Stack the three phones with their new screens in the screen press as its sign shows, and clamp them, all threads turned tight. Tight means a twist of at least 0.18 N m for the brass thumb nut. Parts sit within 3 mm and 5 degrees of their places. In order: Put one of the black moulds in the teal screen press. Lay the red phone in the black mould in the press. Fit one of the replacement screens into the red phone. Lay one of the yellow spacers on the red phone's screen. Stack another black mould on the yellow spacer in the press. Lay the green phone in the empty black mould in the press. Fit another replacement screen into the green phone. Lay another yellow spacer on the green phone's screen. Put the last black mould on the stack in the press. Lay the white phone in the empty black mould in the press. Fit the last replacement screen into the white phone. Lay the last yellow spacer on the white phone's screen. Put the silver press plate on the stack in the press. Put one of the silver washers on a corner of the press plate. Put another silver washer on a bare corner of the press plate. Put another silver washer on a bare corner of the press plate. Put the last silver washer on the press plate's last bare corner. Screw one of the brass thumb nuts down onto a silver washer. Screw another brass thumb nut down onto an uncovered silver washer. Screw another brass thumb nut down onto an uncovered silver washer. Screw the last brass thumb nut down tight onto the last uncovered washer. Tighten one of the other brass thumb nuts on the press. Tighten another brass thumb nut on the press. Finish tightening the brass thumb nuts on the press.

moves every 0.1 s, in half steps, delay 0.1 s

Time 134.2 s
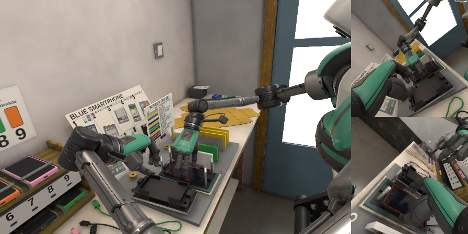C523 R501611397492599493451490414067t515506624i524588625m506588626r490541564l478540558e590574455 L476584365516594531453535419014t515467624i524439626m506438625r490460566l479461559e511566276

hold
R500472500t500495500i500504500m500505500r500499501 Lt500499500i500502500
R500444500t500494500i500506500m500506500 L501500502t500493498i499505499m500503499r500500499l500500499
R502412503 L506500510t500498500i500502500m500501501r500501500l500500501
R508400514498500501500 L515500524499500503500t500495499i499503499m500502500r500500499l500501500
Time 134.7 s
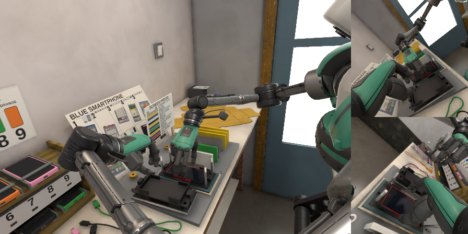C523 R501606397492599493451490414074t515502624i524591625m506591626r490540566l479540559e590572456 L476584365516594531453535419011t515466624i524441625m506439625r490460566l479461559e511566276

R525414545493500504500 L527502549498500504500t501489496i499506498m500505498r500500498l500500498e493500516
R542446577489500505500 L540502574496500505500t500502501i500499500m500501500r500499500l501500500
R554474600485500507500e584498545 L550504594495500508500r500500501l500500501
R557488608485498507500e591500541 L555502605494500509500
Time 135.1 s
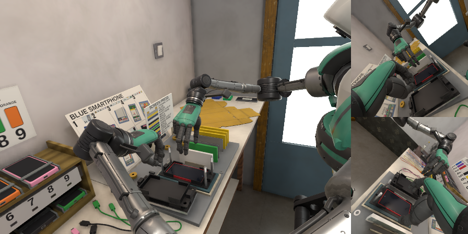C523 R506589404490599489451485414079t515500624i524594625m506593626r490540566l479540559e595567461 L480585374514595529452532418000t516458622i523445624m506443624r490460564l479461558e510567280

R558494610485498507500e590500532 L556502607494498509500
R557496606485498507500e585500523 L557504606495498508500
R556494607484500508500 L556504604496500509500
R557496608484500508500 L557504606496500509500
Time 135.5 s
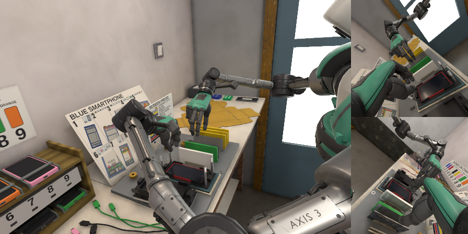C523 R517587426484596478453473416079t515500624i524594625m506593626r490540566l479540559e613567468 L492585395509597525451526417009t515465625i523441625m506441625r490460566l478461560e506568293

R557496608485498507500 L556504607496498509500
R558496607484498505500 L557504606495498508500
R557494606484498505500 L555504605495498508500e503484589
R557496606485500507500e534486505 L556504607496500509500e510478593
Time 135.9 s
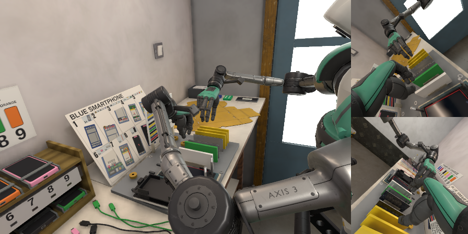C523 R529585447479592468455461419079t515500624i524594625m506593626r490540566l479540559e627566470 L503587417503598521450520416009t515465625i523441625m506441625r490460566l478461560e506567311

R557496606485500507500e525486503 L556504607496500509500
R556494607485500507500 L557504606496500509500
R555496605485498507500 L556506604495498508500
R553496599487498506500 L555510605495498508500
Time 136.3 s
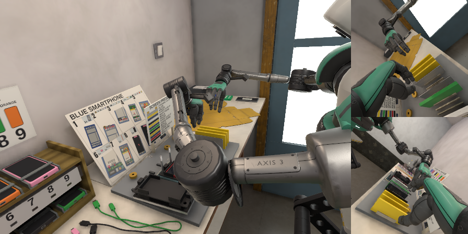C523 R540584469473587458458450424079t515500624i524594625m506593626r490540566l479540559e632564471 L514588439498598517449514415009t515465625i523441625m506441625r490460566l478461560e509562331

R541496575489498505500 L553524601495498508500e551468595
R526498550 L548540590497500507500e550462582
R515500528496500500500 L529554559499500505500e536472551
R509498518 L512554528e519488524
